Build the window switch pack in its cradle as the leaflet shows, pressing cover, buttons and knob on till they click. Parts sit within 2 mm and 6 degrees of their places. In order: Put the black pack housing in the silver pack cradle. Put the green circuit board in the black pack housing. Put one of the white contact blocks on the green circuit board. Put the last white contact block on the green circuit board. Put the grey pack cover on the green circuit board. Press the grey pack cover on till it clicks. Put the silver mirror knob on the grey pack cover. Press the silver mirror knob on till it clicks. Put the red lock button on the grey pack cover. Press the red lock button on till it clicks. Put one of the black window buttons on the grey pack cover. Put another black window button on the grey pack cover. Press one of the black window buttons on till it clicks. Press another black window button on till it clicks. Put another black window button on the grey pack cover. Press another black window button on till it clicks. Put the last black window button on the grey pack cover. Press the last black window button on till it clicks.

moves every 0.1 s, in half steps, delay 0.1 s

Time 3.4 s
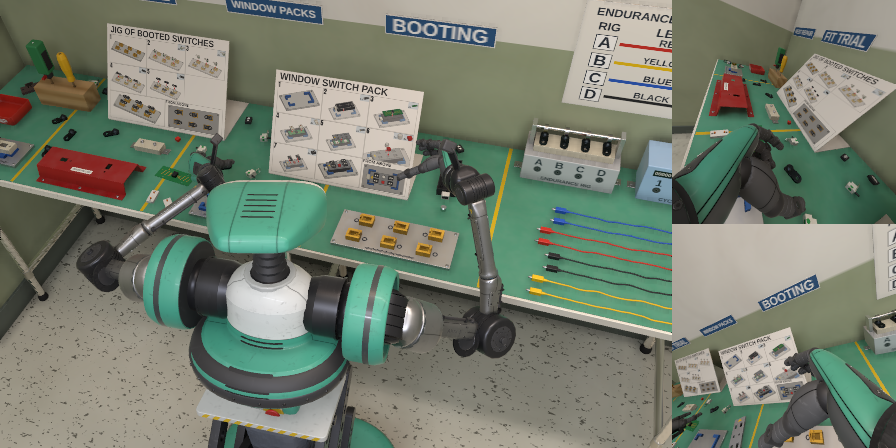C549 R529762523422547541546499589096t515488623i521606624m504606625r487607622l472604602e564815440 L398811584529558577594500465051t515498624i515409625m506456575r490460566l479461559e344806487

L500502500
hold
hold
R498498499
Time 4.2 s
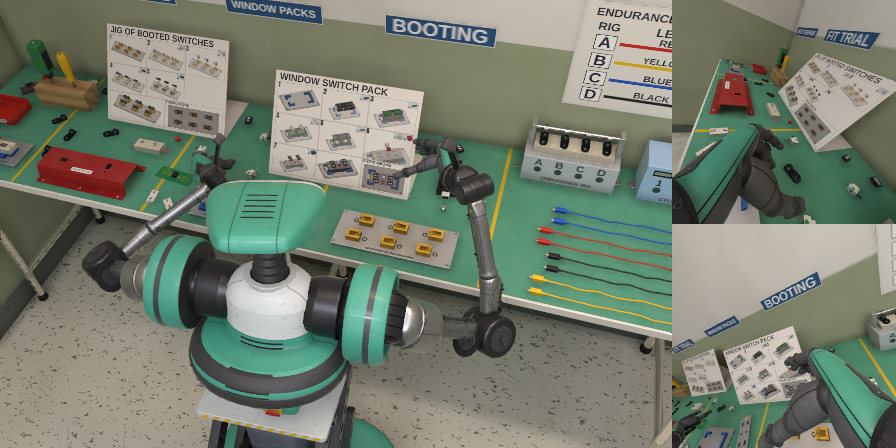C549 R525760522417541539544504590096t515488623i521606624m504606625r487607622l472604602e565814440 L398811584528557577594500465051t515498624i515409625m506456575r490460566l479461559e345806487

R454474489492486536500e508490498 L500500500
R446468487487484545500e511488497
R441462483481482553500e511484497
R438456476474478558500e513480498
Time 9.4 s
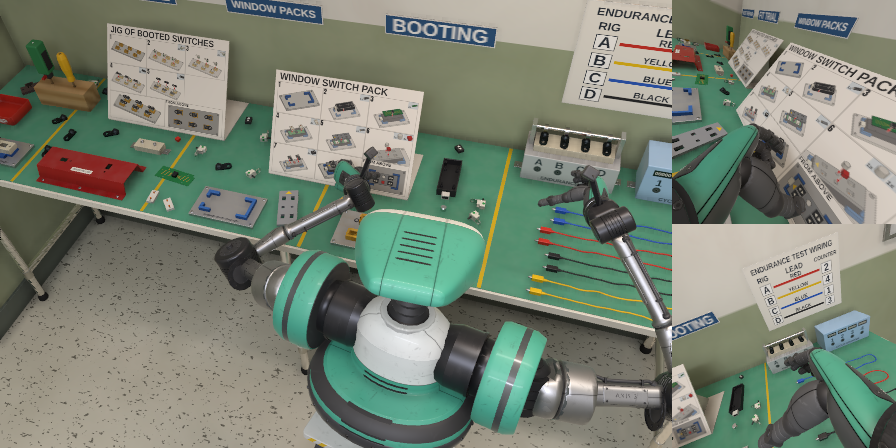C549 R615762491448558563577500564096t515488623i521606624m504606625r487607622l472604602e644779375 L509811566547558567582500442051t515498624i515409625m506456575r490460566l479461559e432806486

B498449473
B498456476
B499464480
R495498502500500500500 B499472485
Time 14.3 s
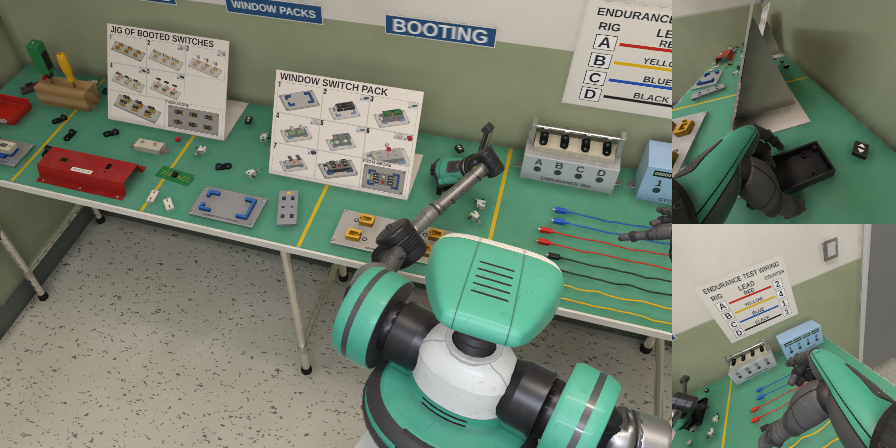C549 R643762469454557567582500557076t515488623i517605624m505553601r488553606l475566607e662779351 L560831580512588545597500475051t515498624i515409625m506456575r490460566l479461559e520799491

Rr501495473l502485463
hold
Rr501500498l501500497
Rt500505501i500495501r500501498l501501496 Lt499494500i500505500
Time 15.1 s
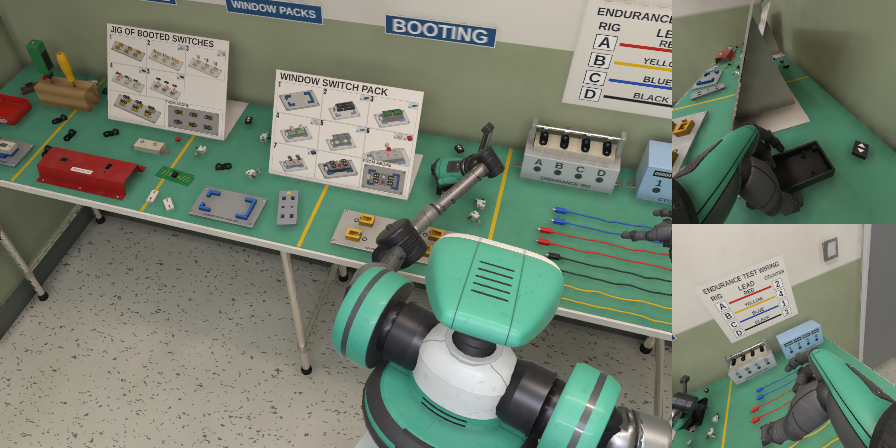C549 R643762469454557567582500557052t515501624i516592625m506543575r490541566l479539560e662779351 L560831581512588545597500475042t515492624i515414625m506456575r490460566l479461559e520799491

Rt500512486i500486483 Li500505500
Rt501511484i501489487 Lt500496500i500505500
Rt501510488i501490494 Lt500497500i500505500
Rt501512494i501491499 Lt500497500i500505500
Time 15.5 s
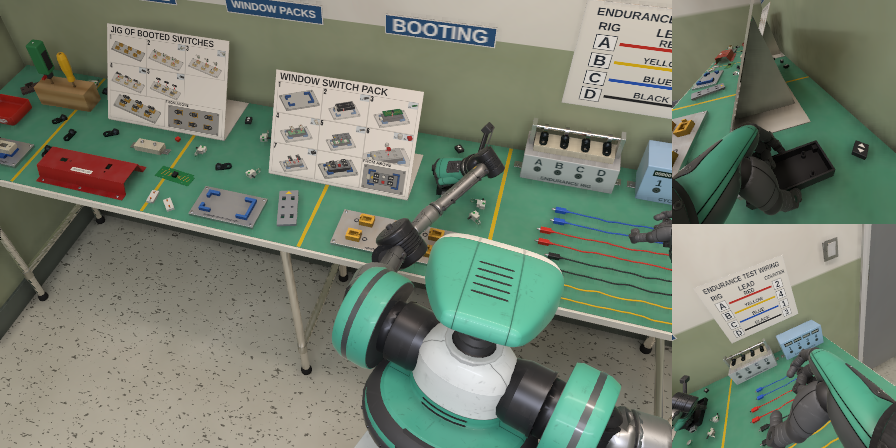C549 R643762469454557567582500557029t517515608i516575608m506543575r490541566l479539560e662779351 L560831580512588545597500475034t515487624i515420625m506456575r490460566l479461559e520799491

Rt499504498i500499499m500500499 Li501504500
Rt501512497i502491496m500500497r500500498l500501498 Lt501487499i501513498m500500497r500500497l500500499
Rt500501500i500498500m500501500r500499500l500501500 Lt502477496i503522495l500500497
Rt501501500m500500501r500500501 Lt502474495i503525494m500500497r500500497l501500497
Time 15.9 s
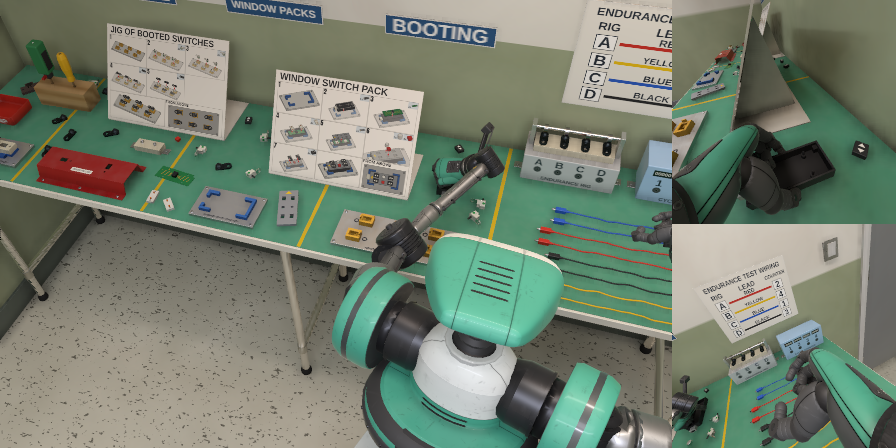C549 R643762469454557567582500557014t517526605i518566605m506543573r490540565l478539559e662779351 L560831581512588545597500475032t515486624i515423625m506456572r490460564l479461558e520799491

Rt500499501l500500501 Lt502472494i503526494m500500497r500500497
Rt500507498i501492497m500500499r500500499l501500499 L500498500m500500497r500500497l501499498
Rt500501500i500501500m499500500r500499500l501499500 Lm500500497r500500497l500500498
Ri500502501m500500501r500500501 L500486500m500500497r500500497l500500498e494492506
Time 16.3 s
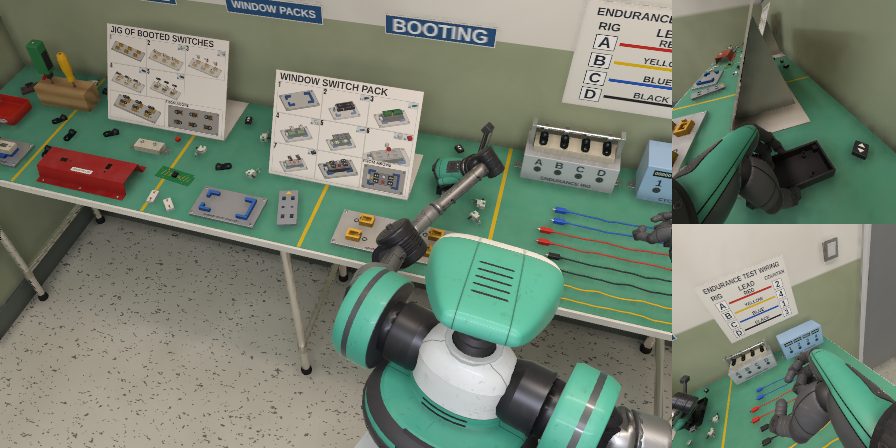C549 R643762469454557567582500557010t517528605i518564606m506544573r490540565l479539559e662779351 L560831581512588545597500475031t515485624i515423625m506456569r490460561l479460555e521799491

Rm500500501r500500501 L500466500m500500497r500500497l500500498e494484508
L498440499
L500420496m500500497r499499498l500499498
L498406492500506500500
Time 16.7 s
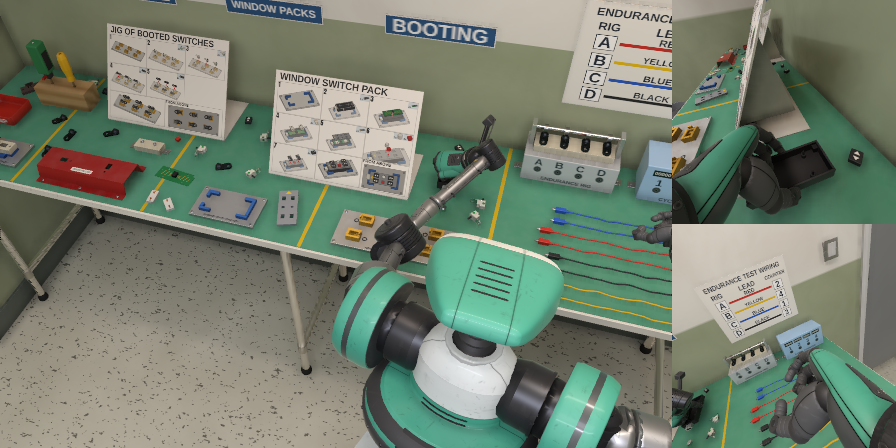C549 R643762469454557567582500557015t517525606i517568608m506543574r490540566l479539560e662780351 L560821580512588545597500475031t515485624i515423625m506456566r490460558l479460553e520795493

L498398490500514500500
R487508502500494500500 L496402486500524500500m500499498r500499499l500499499
R468524510500484500500 L495412484500532500500
R451538515500472500500 L494428481500536500500e451492512
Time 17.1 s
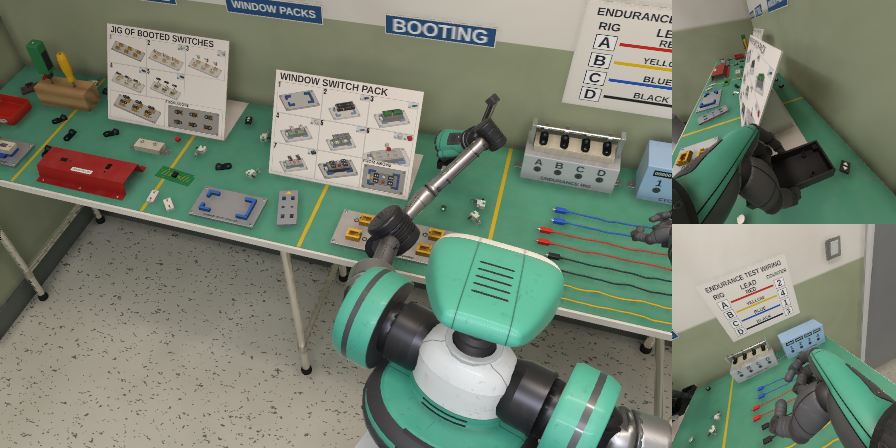C549 R641764470450558565579500561016t517525606i517568608m506543574r490540566l479539560e662780352 L560801577519588543592500460031t515485624i515423625m506455563r490459557l478459551e514792496

R447540519500466500500 L496442482500536500500r500499499l500499500
R448540518500462500500 L496454482500538500500
R452538518500462500500 L497464480498538499500
R455534517502462501500 L495468479498536499500
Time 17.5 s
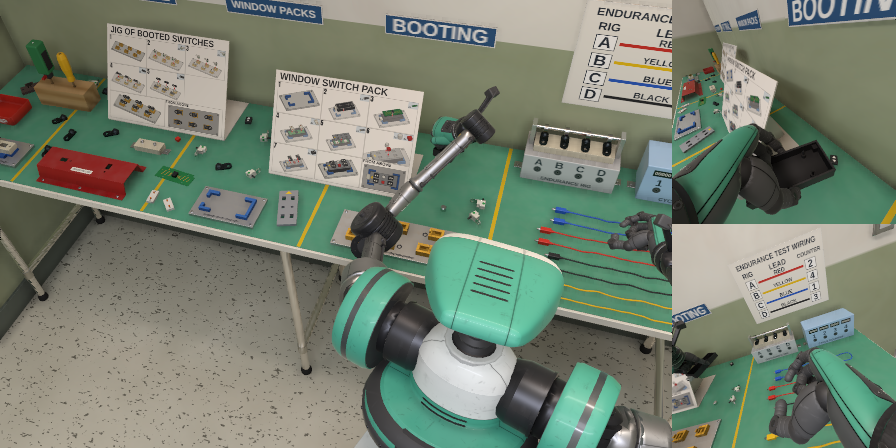C549 R629773473436558550561500579016t517525606i517568608m506543574r490540566l479539560e662785355 L559791573529588537578500437032t515485624i515423625m506455563r490458556l478458551e504791497

R455532517502462501500 L495472479500536500500
R458532516500462500500 L494478481501538498500
R458532516500462500500 L494482481499538497500
R460530515500462500500 L494486481498536499500
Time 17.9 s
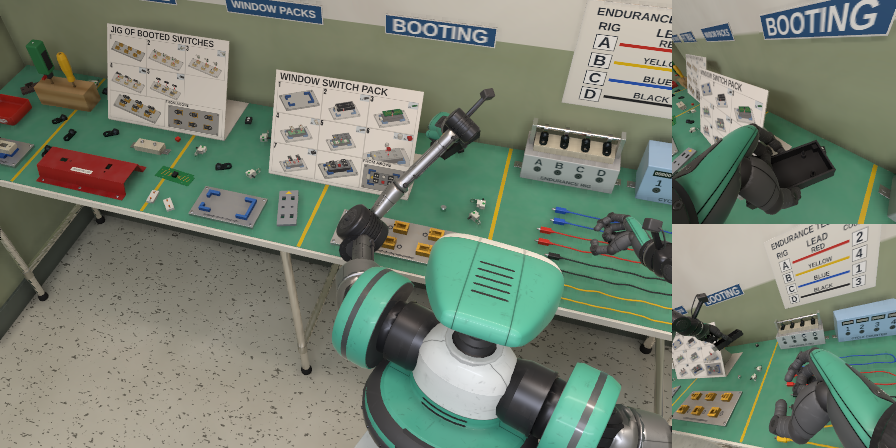C549 R620780476424557531537500593016t517525606i517568608m506543574r490540566l479539560e661791363 L559786568538588528558500419032t515485624i515423625m506455563r490458556l478458551e496793497

R460530515500462500500 L497488480500536500500e461502497
R460530515500462500500 L498490478500538500500
R459530517500462500500 L495492479500538500500
R459528517500462500500 L495494479499536497500
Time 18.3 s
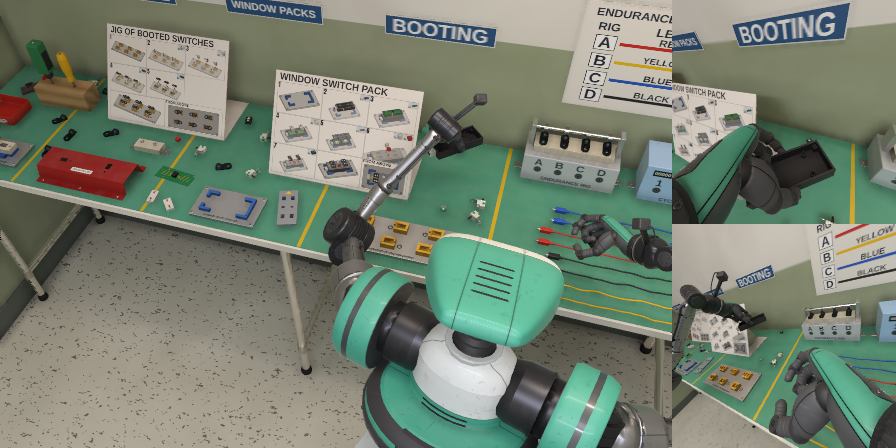C549 R612786478419557509511500599016t517525606i517568608m506543574r490540566l479539560e659797375 L558784564544588517535501406032t515485624i515423625m506455563r490458556l478458551e488794496

R459530514500462500500 L496498478499536497500
R459530514500462500500 L497500476500538500500
R458530516498462499500 L495502475500538500500
R458528516500464500500 L495504475498536499500
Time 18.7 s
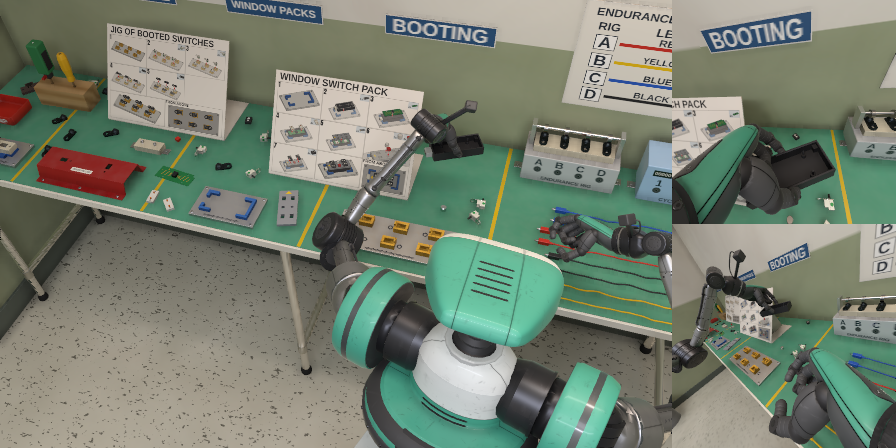C549 R603793481419557486483500599016t517525606i517568608m506543574r490540566l479539560e654801388 L558784558547588504508500400032t515485624i515423625m506455563r490458556l478458551e482796494

R459528514500466500500 L496504478498532499500
R461526513500472500500 L498504478500528500500t503473494r500499499
R467522512501476498500e481498540 L497504480501522498500
R477516508501484498500 L497502485501514498500
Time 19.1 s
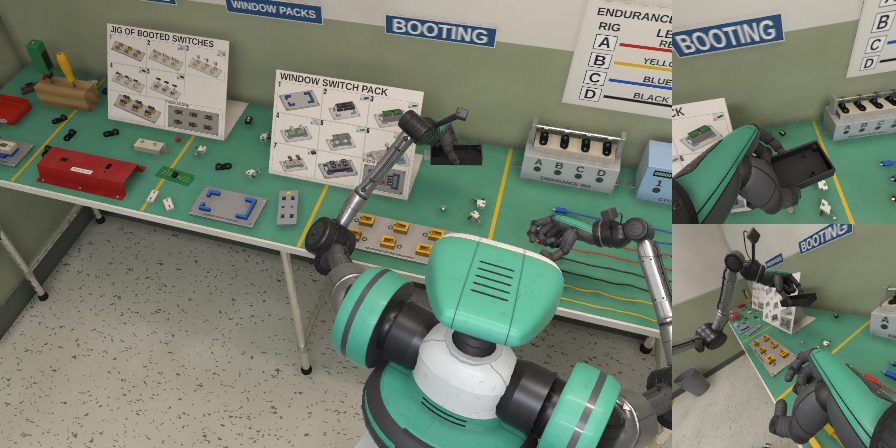C549 R595798483424557469462500593016t517525606i517568608m506543574r490540566l479539560e649802398 L557786553547588495488500401031t515485624i515423625m506455563r490457556l478458551e478798493

R489506503 L498502492500508500500
R498502499
L501498498
hold
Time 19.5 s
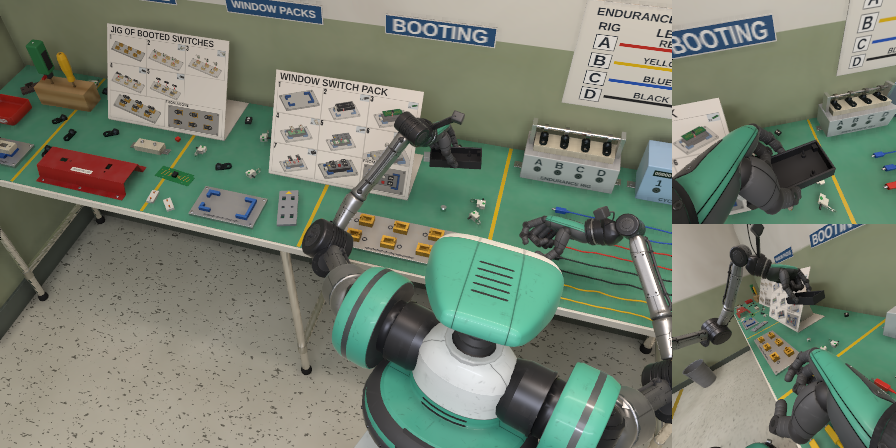C549 R594800484425558467459500591016t517525606i517568608m506543574r490540566l479539560e648802400 L557786552546588493485500401031t515485624i515422625m506455563r490457556l478458551e477798492

hold
hold
B500502500
B500506501
B499512502
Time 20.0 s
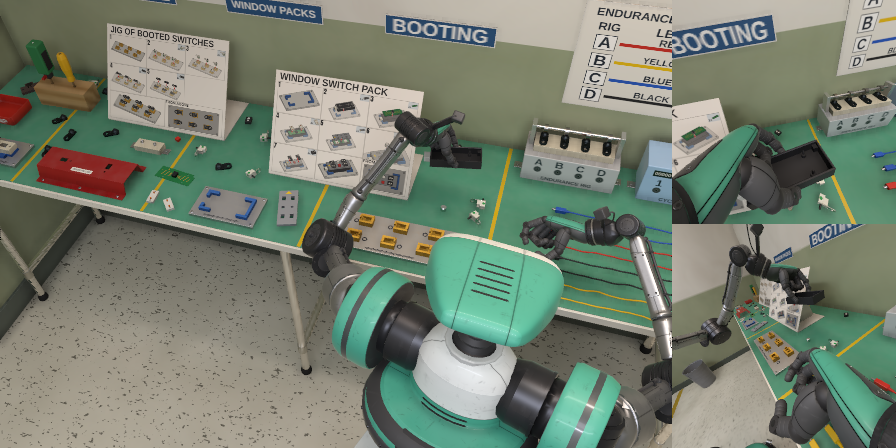C549 R593800484425558467459500591016t517525606i517568608m506543574r490540566l479539560e647802401 L557786553546588493485500401031t515485624i515422625m506455563r490457556l478458551e476798493

B498517504
B498522505
B498526506
B498531506
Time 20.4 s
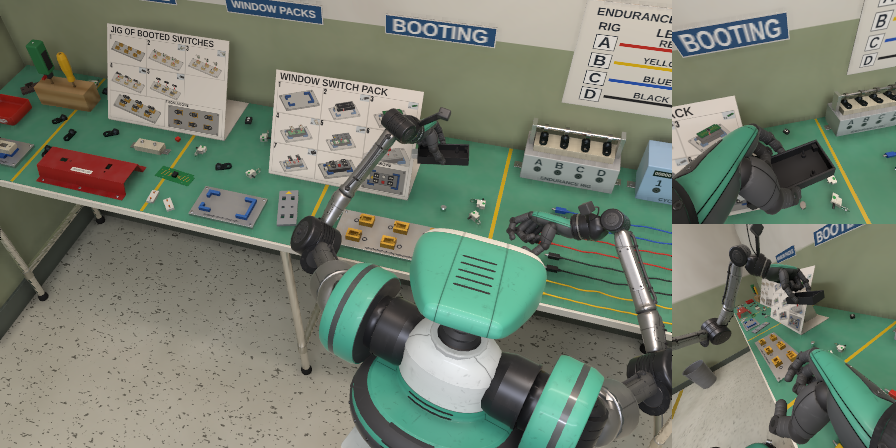C549 R584799489426558466458500591016t517525606i517568608m506543574r490540566l479539560e639802406 L546786557547588494486500401031t515485624i515422625m506455563r490457556l478458551e467798496

B497535507
B497539508
B496544509
B496548510
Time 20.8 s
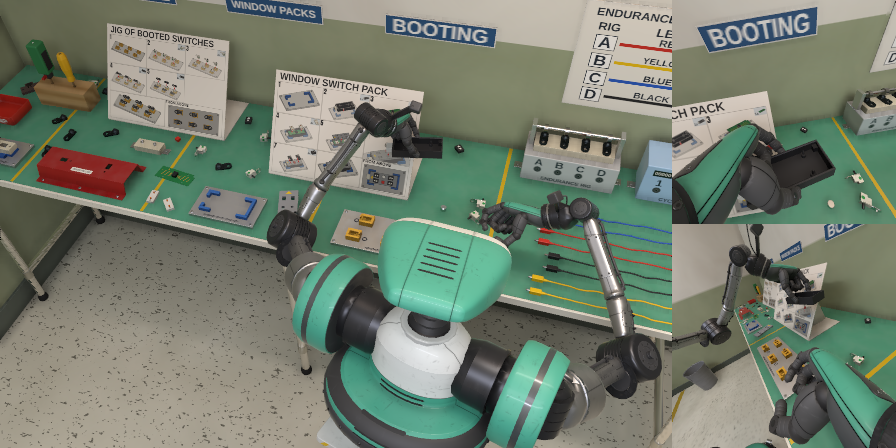C549 R568800498426558464456500590016t517525606i517568608m506543574r490540566l479539560e625802416 L529786565547588495488500401031t515485624i515422625m506455563r490457556l478458551e450798502

B496551511
B496554512
B495557512
B495560512
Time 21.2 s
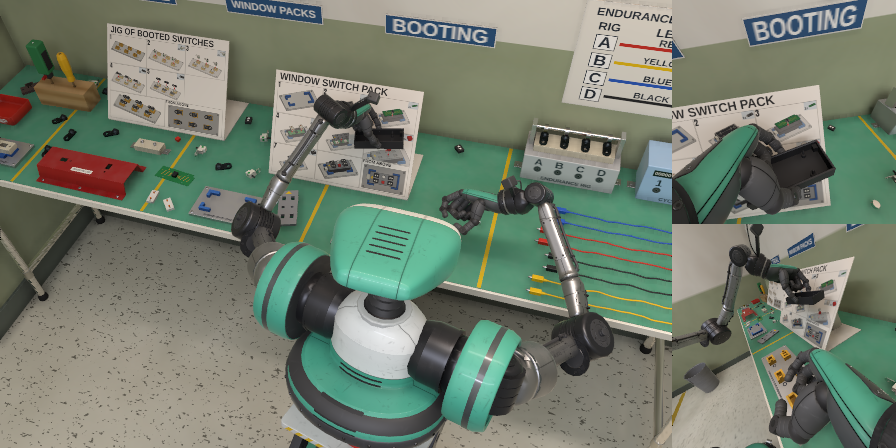C549 R544800510428558462453500588016t517525606i517568608m506543574r490540566l479539560e604802430 L503786576547588496492500400031t515485624i515422625m506455563r490457556l478458551e427798510

B495562513
B495564514
B494565514
B494567514
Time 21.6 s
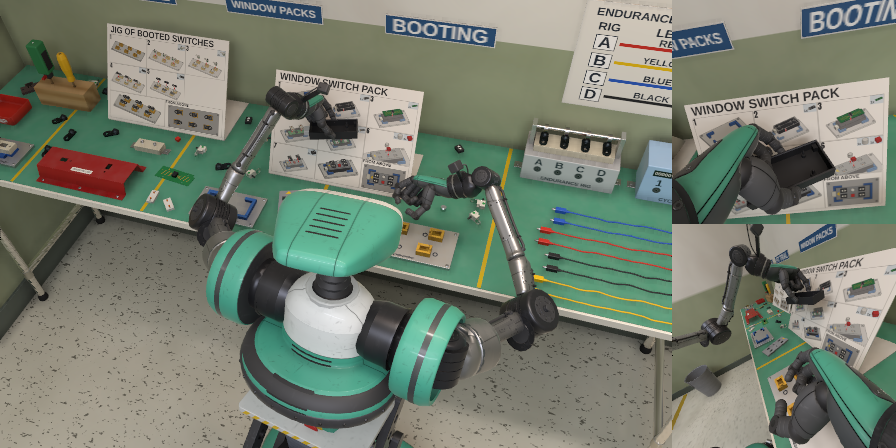C549 R516800523429558459450500587016t517525606i517568608m506543574r490540566l479539560e578802445 L472786587547588498496500400031t515485624i515422625m506455563r490457556l478458551e399798519

B494567514
B494568515
B494568515
B495568514
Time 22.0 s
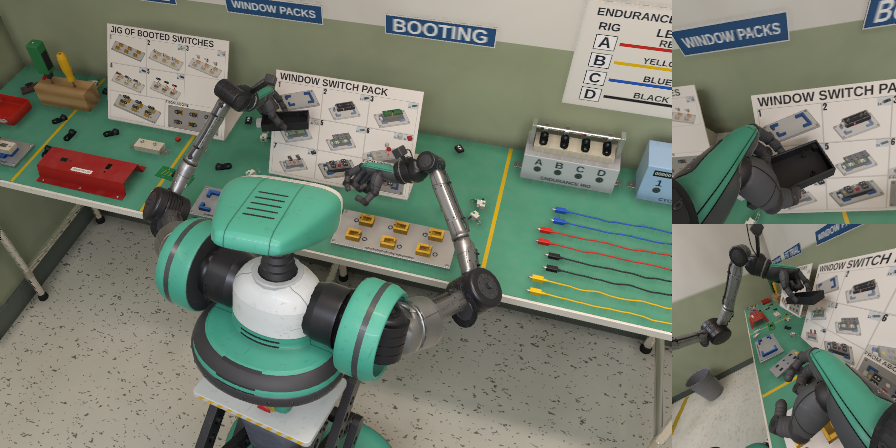C549 R485800535431558456446500584016t517525606i517568608m506543574r490540566l479539560e551802460 L438786598547588500500500400031t515485624i515422625m506455563r490457556l478458551e368798526

B495567514
B494566514
B494565514
B495563513
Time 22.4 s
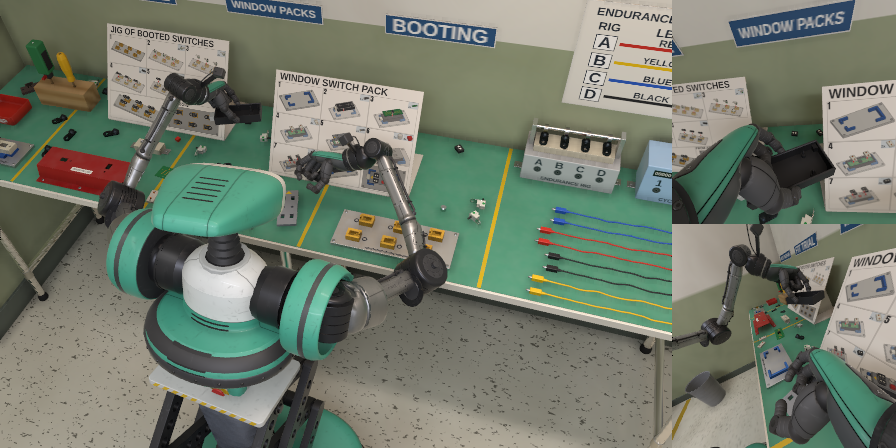C549 R454800546433558453443500582016t517525606i517568608m506543574r490540566l479539560e523802474 L405786607547588502504500400031t515485624i515422625m506455563r490457556l478458551e338798532

B495561513
B495558512
B495555512
B496552511
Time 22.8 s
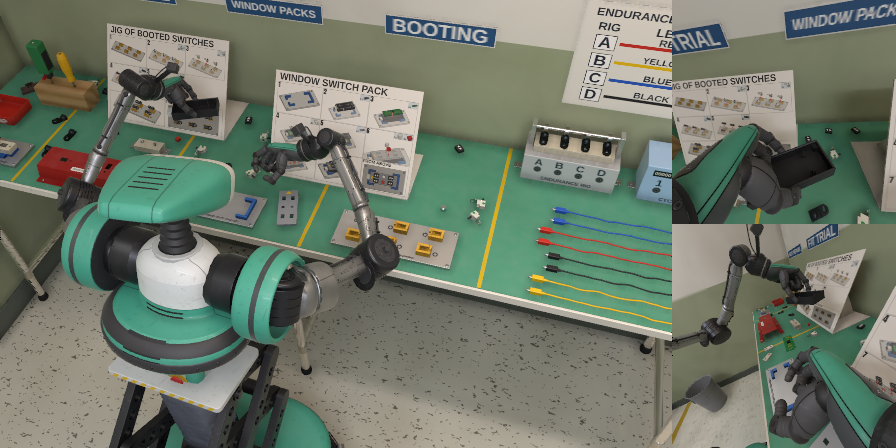C549 R426800555435558451440500580016t517525606i517568608m506543574r490540566l479539560e498802485 L375786614547588504507500400031t515485624i515422625m506455563r490457556l478458551e311798537

B496549510
B496546509
B497542509
B497537508
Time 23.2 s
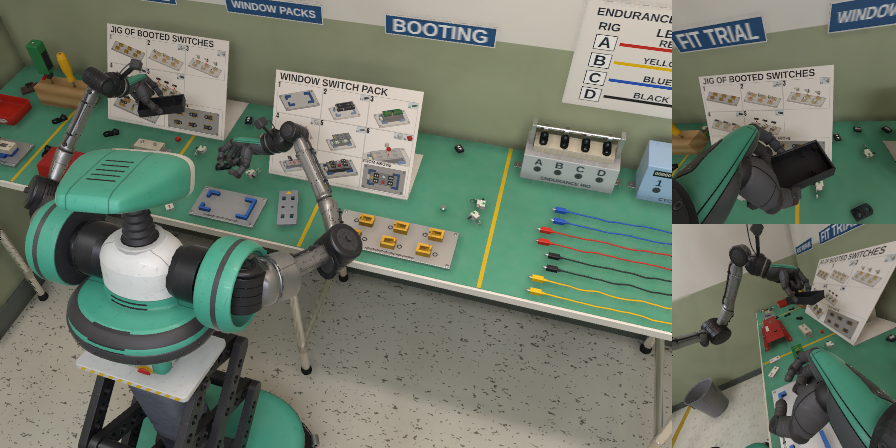C549 R404800561436558449438500578016t517525606i517568608m506543574r490540566l479539560e478802494 L351786618547588505510500401031t515485624i515422625m506455563r490457556l478458551e289798540

B497533507
B498528506
B499524505
B499519504
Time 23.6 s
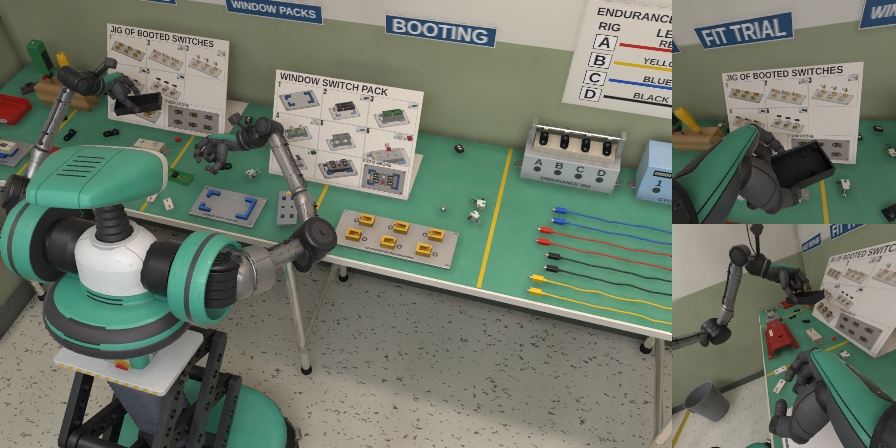C549 R390799565437558448436500577016t517525606i517568608m506543574r490540566l479539560e465802499 L337786621547588506512500401031t515485624i515422625m506455563r490457556l478458551e276798541

B499514503
B499509502
hold
hold
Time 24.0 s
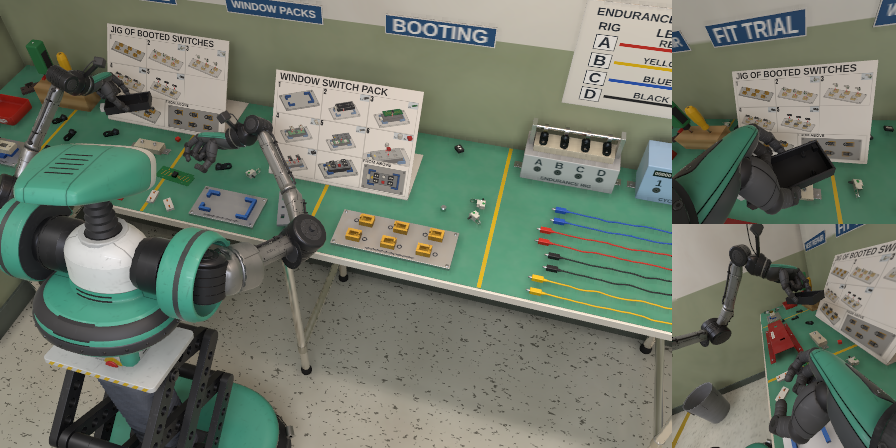C549 R385800566437558448436500577016t517525606i517568608m506543574r490540566l479539560e461802500 L331786622547588506513500401031t515485624i515422625m506455563r490457556l478458551e271798542

Lt501474494
hold
hold
hold
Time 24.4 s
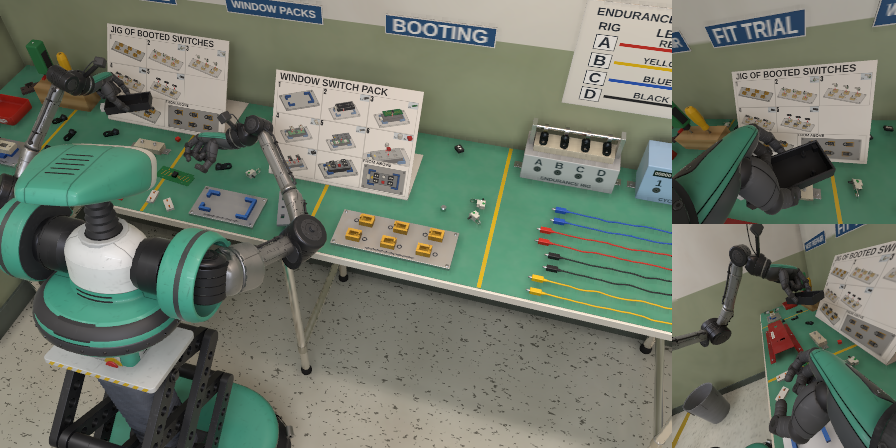C549 R386800566437558448436500577016t517525606i517568608m506543574r490540566l479539560e461802500 L332786622547588506513500401032t515485624i515423625m506455563r490457556l478458551e271798542

hold
hold
R487506516506496492500
R472514532516490483500
R462518541521486477500
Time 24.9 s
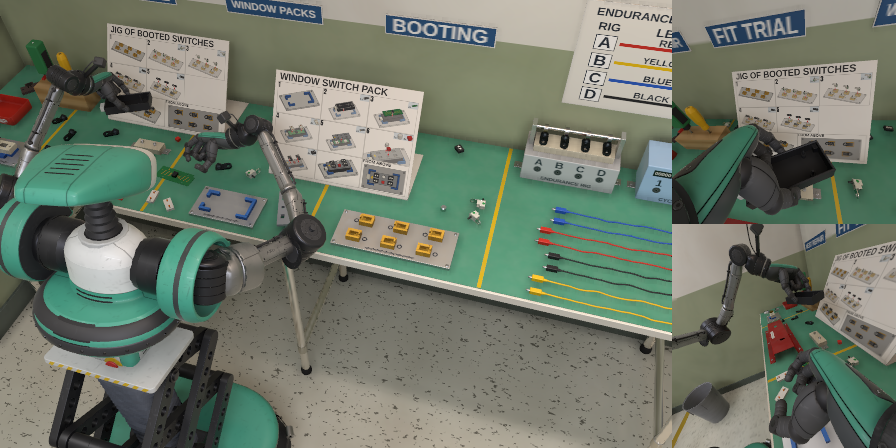C549 R384801568440561448434500576016t517525606i517568608m506543574r490540566l479539560e458800504 L332786622547588506513500401032t515485624i515423625m506455563r490457556l478458551e271798542

R462520541522486475500
R463520539525486475500
R464520538527486476500
R467520537528486477500
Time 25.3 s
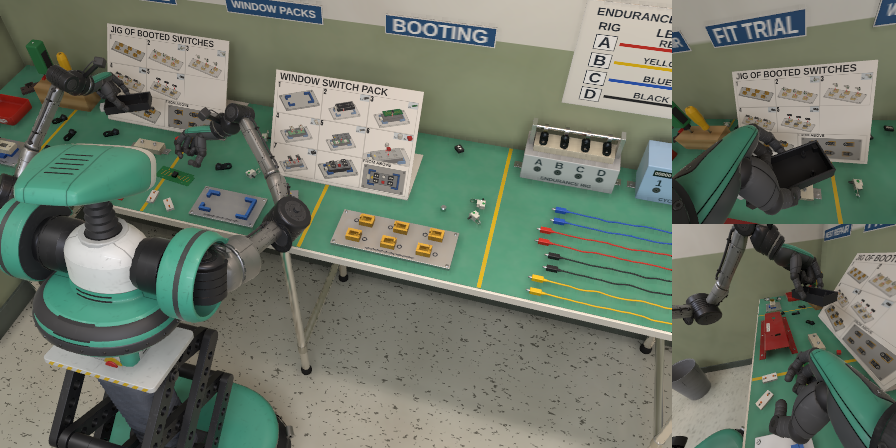C549 R377806577458578454427500568016t517525606i517568608m506543574r490540566l479539560e449794513 L332786622547588506513500401032t515485624i515423625m506455563r490457556l478458551e271798542

R468520535528486477500
R469520533530486477500
R470520532530484477500
R471522530529484479500
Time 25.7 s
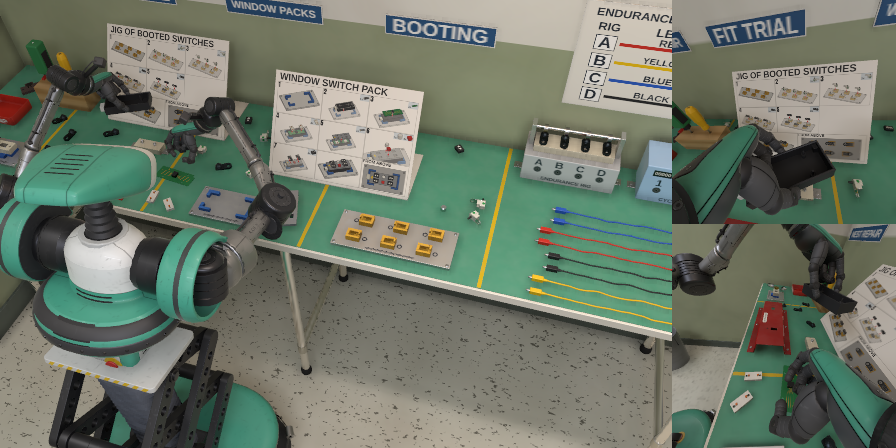C549 R371811584476591467420500560016t517525606i517568608m506543574r490540566l479539560e441790518 L332786622547588506513500401032t515485624i515423625m506455563r490457556l478458551e271798542

R469524529530486482500
R469528529532486483500
R471530530530486482500
R474530527529486484500e480494508
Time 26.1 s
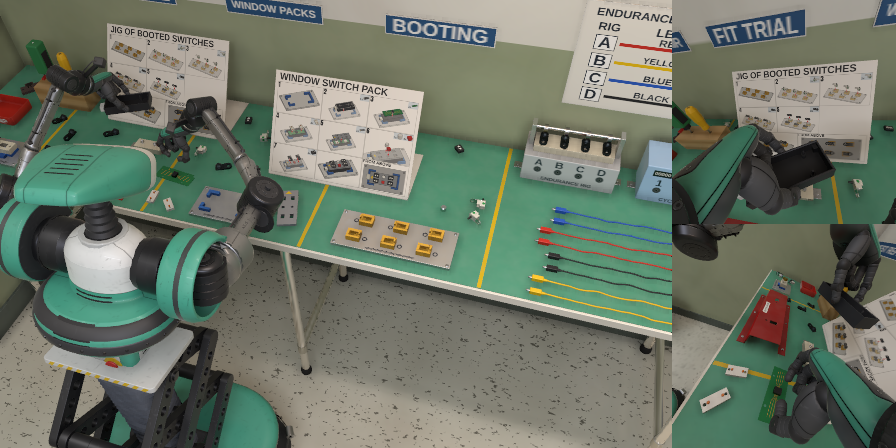C549 R365817592492599486414500551016t517525606i517568608m506543574r490540566l479539560e434788520 L332786622547588506513500401032t515485624i515423625m506455563r490457556l478458551e271798542

R476534524524488488500e484498505
R483538518515494492500
R486540513508498498500
R492530507
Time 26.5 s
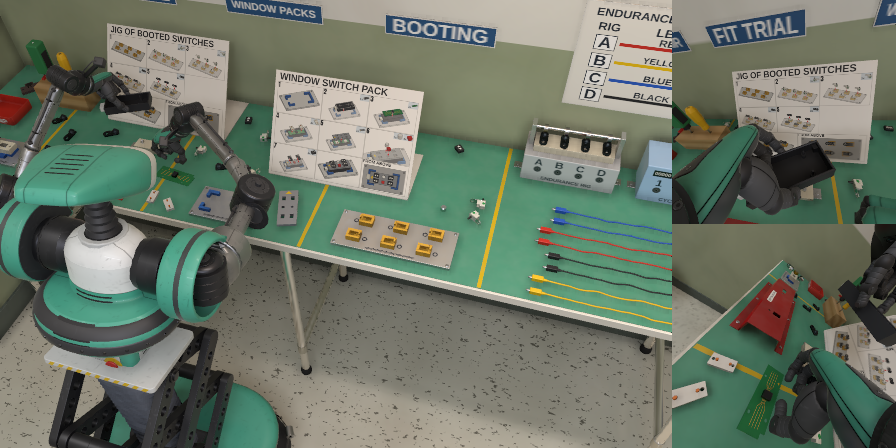C549 R361824597500600499411501545016t517525606i517568608m506543574r490540566l479539560e430789521 L332786622547588506513500401032t515485624i515423625m506455563r490457556l478458551e271798542

R498518504
R500508500
Lt503473494
hold
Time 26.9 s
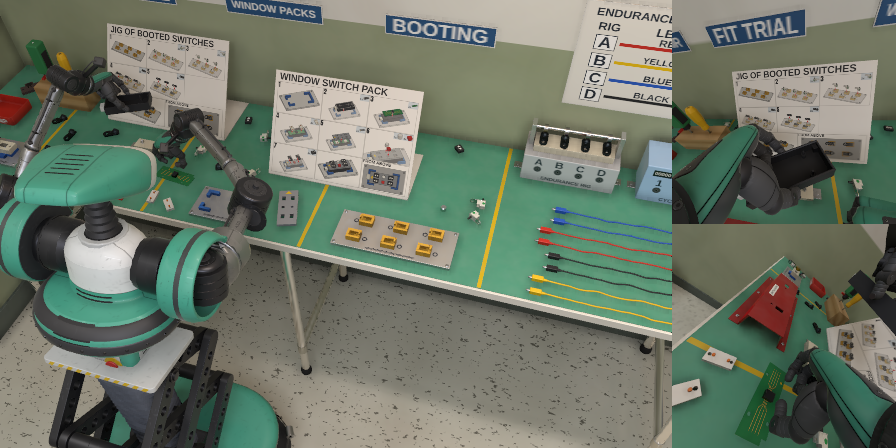C549 R361828598500600500411500545016t517525606i517568608m506543574r490540566l479539560e430790521 L332786622547588506513500401032t515485624i515423625m506455563r490457556l478458551e271798542

hold
hold
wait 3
R500516491500498500500
R500530487
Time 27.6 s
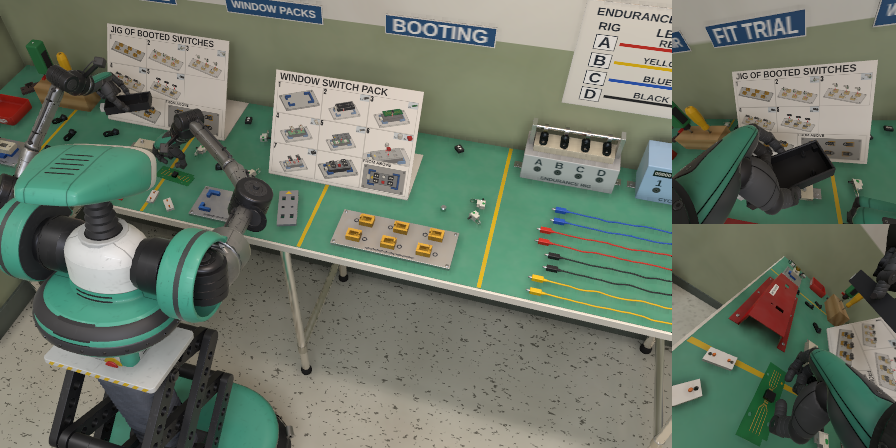C549 R361828597500600500411500545016t517525606i517568608m506543574r490540566l479539560e430791521 L332786622547588506513500401031t515485624i515423625m506455563r490457556l478458551e271798542

R501530489500498500500
R502516496
R500508500
R500504500
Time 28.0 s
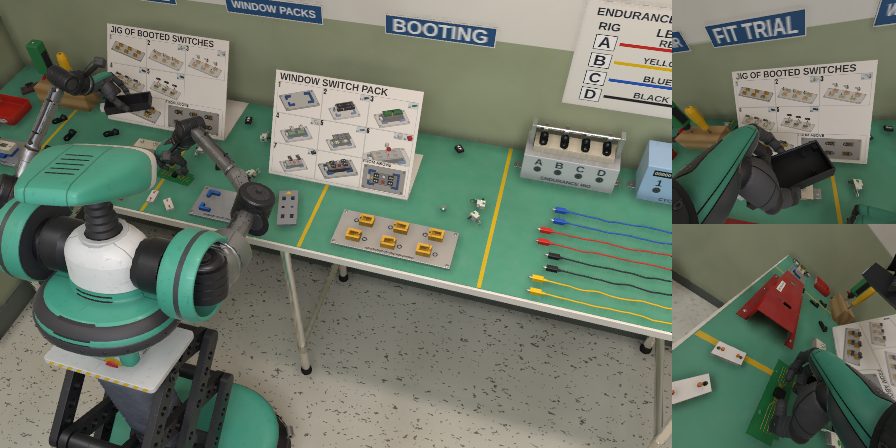C549 R361834596500600500410500544016t517525606i517568608m506543574r490540566l479539560e431794520 L332786622547588506513500401031t515485624i515423625m506455563r490457556l478458551e271798542

hold
hold
hold
R499504502
R496510503
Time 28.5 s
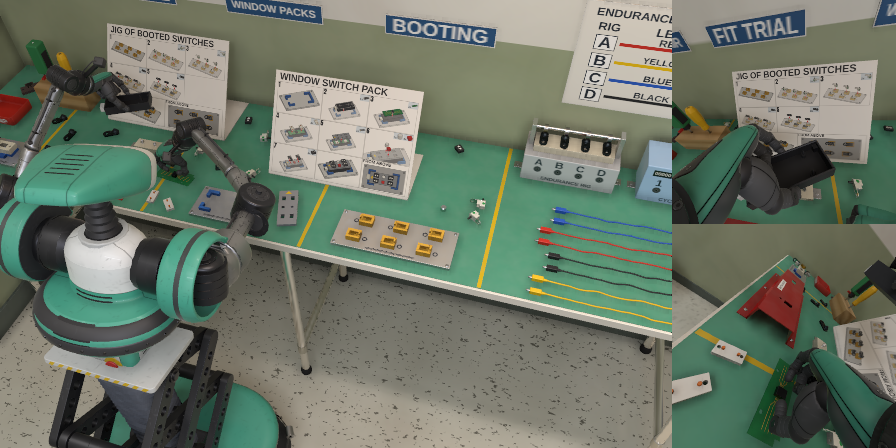C549 R361834596500600500410500544016t517525606i517568608m506543574r490540566l479539560e431794520 L332786622547588506513500401031t515485624i515423625m506455563r490457556l478458551e271798542

R496514503
R497514501
R500512500
R501510498
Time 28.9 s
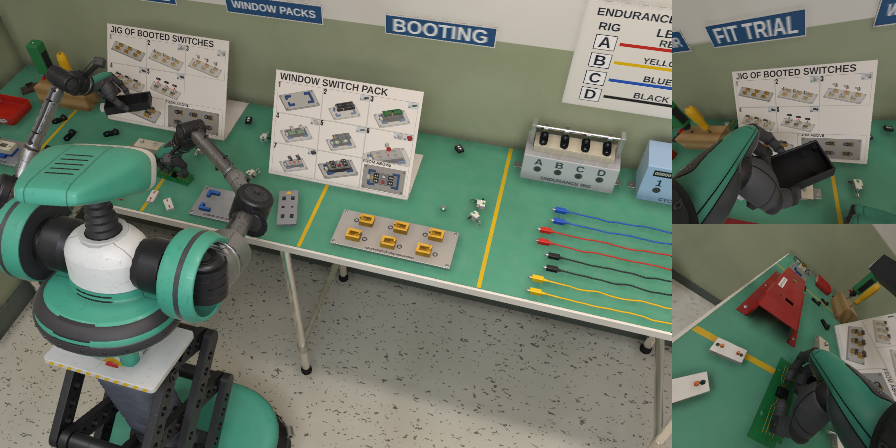C549 R360837596500600500410500544016t517525606i517568608m506543574r490540566l479539560e430795520 L332786622547588506513500401031t515485624i515423625m506455563r490457556l478458551e271798542

R501508498
R498506499
hold
hold
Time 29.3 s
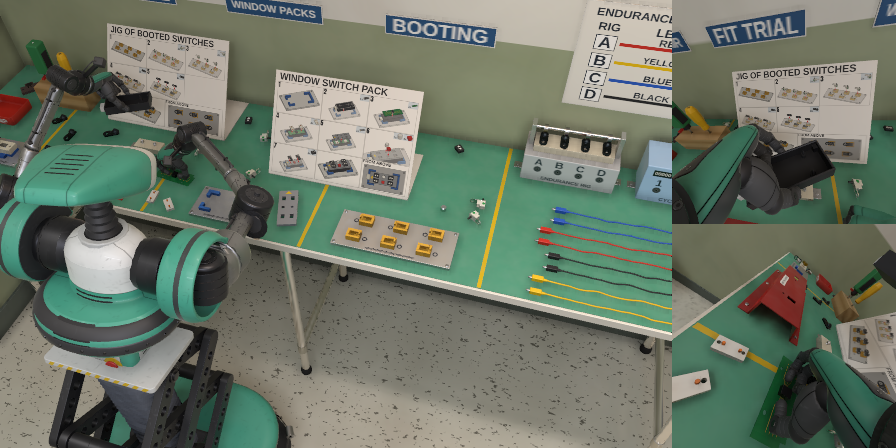C549 R360838596500600500410500544015t517525606i518568607m506543574r490540566l479539560e430795519 L332786622547588506513500401031t515485624i515423625m506455563r490457556l478458551e271798542

Ri499501501
hold
R501502498t501502500i500498501
R500498500t500504501i500496501
R500496500
R502496501t500504500i500495500
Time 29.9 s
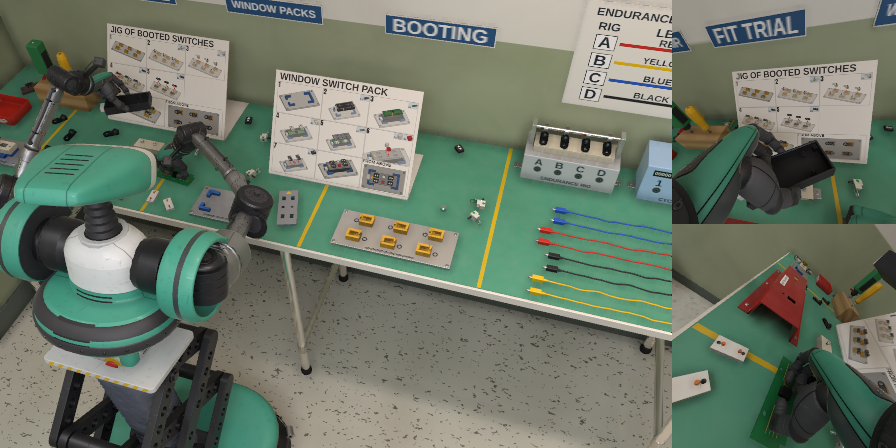C549 R360838596500600500410500544011t517528607i517565608m506543574r490540566l479539560e430795520 L332786622547588506513500401031t515485624i515423625m506455563r490457556l478458551e271798542

Ri500495500
Rt500502500i500495500
Rt500502500i501495500
Rt500503500i501495500
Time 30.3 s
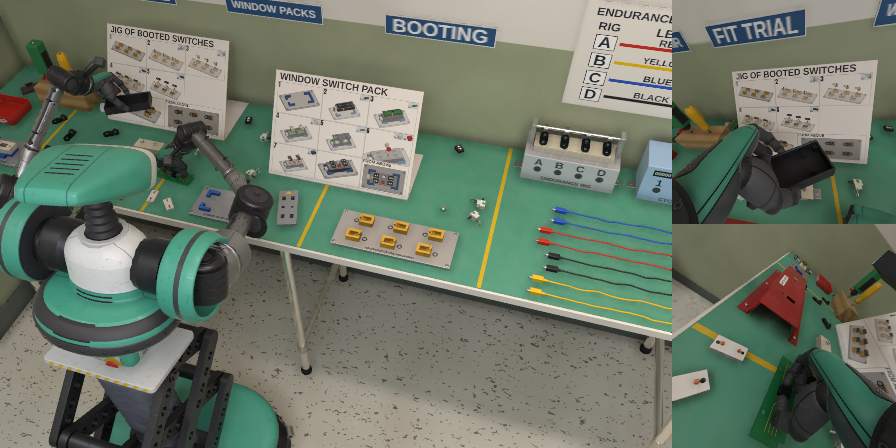C549 R360838597500600500410500544005t517531607i518559608m506543574r490540566l479539560e430795520 L332786622547588506513500401031t515485624i515423625m506455563r490457556l478458551e271798542

R498496499t500503500i500495500
R501478498t500501499i500498499r500500499
R505454496t501504497i501495496m500500497r500500498l500500498
R515432492t502508495i502493494r500500497l500500497
